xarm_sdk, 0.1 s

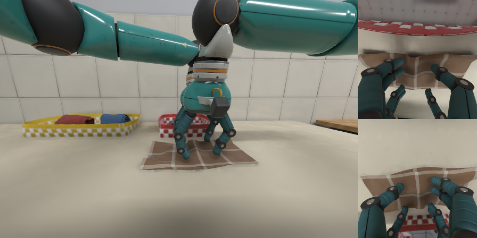R 430 -68 812, 16 2 -99, -1 100 1, 53, tips 0 -35 145, 12 34 147, -12 34 147. L 515 -69 810, -16 3 -99, 1 -100 -3, 53, tips 0 36 145, 12 -35 147, -12 -35 147. Base. Head -3 12. Camera 185 -5 934, 98 -5 -21, -5 -100 0
right.set_servo_cartesian([430.2, -67.8, 812.3, 179.2, 9.2, -179.4])
right.set_gripper_position(355)
right.move_thumb(0.0, -35.5, 145.4)
right.move_index(11.5, 34.3, 146.8)
right.move_middle(-11.5, 34.2, 146.9)
left.set_servo_cartesian([514.5, -68.9, 810.1, -178.4, 9.2, 0.9])
left.set_gripper_position(358)
left.move_thumb(0.0, 35.6, 145.4)
left.move_index(11.5, -34.7, 146.8)
left.move_middle(-11.5, -34.6, 146.8)
base.move(0.0, 0.0, 0.0)
head.move(-2.9, 12.1)

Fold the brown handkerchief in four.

right.set_servo_cartesian([429.2, -67.8, 806.2, 179.2, 9.1, -179.1])
right.set_gripper_position(350)
right.move_thumb(0.0, -35.1, 145.3)
right.move_index(11.5, 33.9, 146.7)
right.move_middle(-11.5, 33.8, 146.9)
left.set_servo_cartesian([513.6, -67.9, 803.1, -178.4, 9.2, 1.4])
left.set_gripper_position(348)
left.move_thumb(0.0, 34.6, 145.4)
left.move_index(11.5, -33.9, 146.8)
left.move_middle(-11.5, -34.2, 146.8)
base.move(0.1, 0.1, 0.0)
